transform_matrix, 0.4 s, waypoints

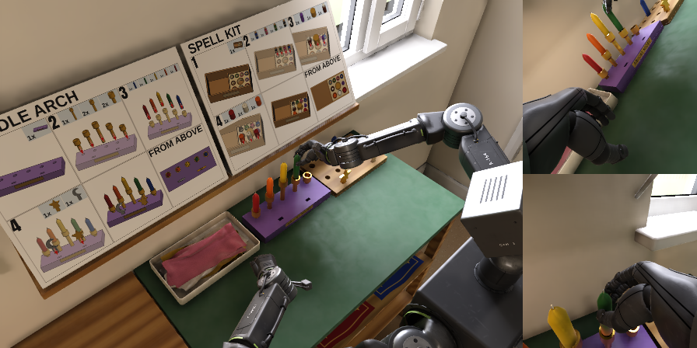R 664 -108 171, 45 49 -75, 74 -67 0, 14, tips 13 27 104, 20 54 105, 6 54 104, -9 35 48, -18 35 43. L 467 187 69, 15 -8 -99, -88 45 -17, 38, tips 13 -14 105, 18 -64 105, 3 -64 105, -10 -65 102, -23 -67 92. Base. Camera 19 597 1091, 53 -45 -72, -65 -76 0
right matrix: 0.503 0.740 0.446 0.664 0.556 -0.672 0.488 -0.108 0.661 0.003 -0.750 0.171; gripper: 0.014; thumb: 0.013 0.027 0.104; index: 0.020 0.054 0.105; middle: 0.006 0.054 0.104; ring: -0.009 0.035 0.048; little: -0.018 0.035 0.043
left matrix: -0.460 -0.875 0.151 0.467 -0.888 0.454 -0.075 0.187 -0.003 -0.169 -0.986 0.069; gripper: 0.038; thumb: 0.013 -0.014 0.105; index: 0.018 -0.064 0.105; middle: 0.003 -0.064 0.105; ring: -0.010 -0.065 0.102; little: -0.023 -0.067 0.092
base: 0.000 0.000 0.000

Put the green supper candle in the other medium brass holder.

right matrix: 0.505 0.740 0.444 0.664 0.556 -0.673 0.488 -0.108 0.660 0.000 -0.751 0.163; gripper: 0.000; thumb: 0.014 0.038 0.100; index: 0.019 0.048 0.103; middle: 0.005 0.048 0.102; ring: -0.009 0.035 0.047
left matrix: -0.460 -0.875 0.151 0.467 -0.888 0.454 -0.075 0.187 -0.002 -0.169 -0.986 0.069; index: 0.018 -0.063 0.105; ring: -0.010 -0.064 0.102
